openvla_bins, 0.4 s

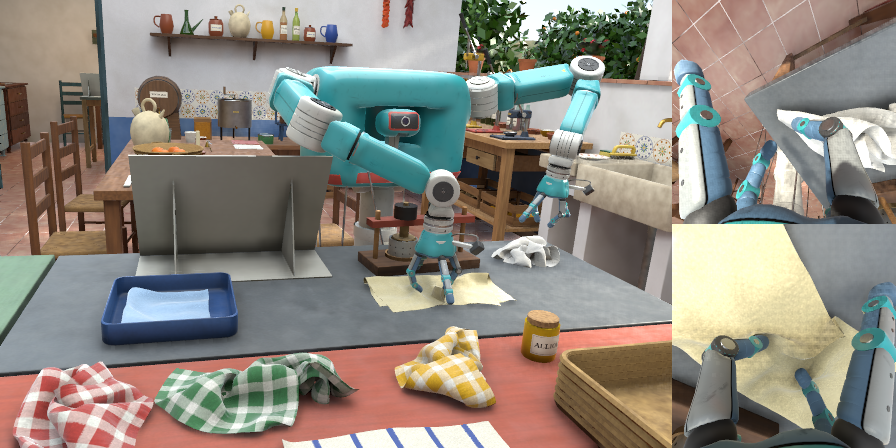R 202 134 1211, -5 96 27, -98 1 -21, 44, tips 0 -31 122, 96 0 108, 0 27 122, -96 0 108. L 570 -9 1571, -14 93 35, 52 37 -77, 27, tips 0 20 123, 95 0 110, 0 -20 124, -96 0 109. Base. Camera 452, 4 -96 -26

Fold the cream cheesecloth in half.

128 128 128 128 128 128 81 128 126 129 129 128 127 128 135 130 127 128 127 128 128 128 128 128 128 54 128 128 128 128 128 128 128 128 128 128 128 128 128 128 128
